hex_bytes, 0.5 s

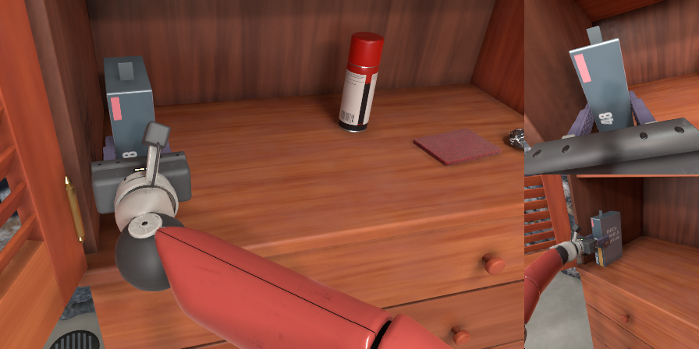R -161 319 543, -31 0 95, 95 0 31, 55. Camera 454, 2 56 83, 100 -4 0

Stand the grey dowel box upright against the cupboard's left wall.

83876282580080080094D
